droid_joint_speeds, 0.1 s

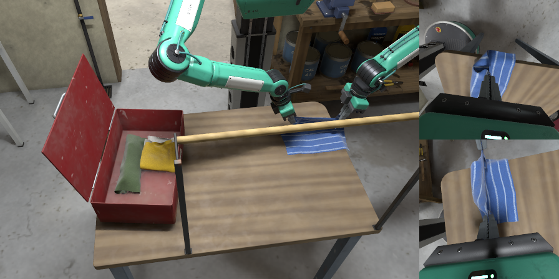R joints 74 25 -116 113 -124 42 12, 403 25 96, 1 43 -90, 100 -2 0, 2. L joints 73 55 -113 119 65 -53 157, 420 215 94, 0 -21 -98, 100 -6 1, 2. Torso joints 809. Base. Camera 1270 -420 1091, -63 10 -77, 16 99 0

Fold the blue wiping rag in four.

[-0.02, 0.00, -0.05, -0.27, 0.20, -0.18, -0.30, 0.97, -0.06, -0.18, 0.05, -0.30, 0.11, 0.06, -0.13, 0.98, 0.000, 0.000, 0.000, 0.00]
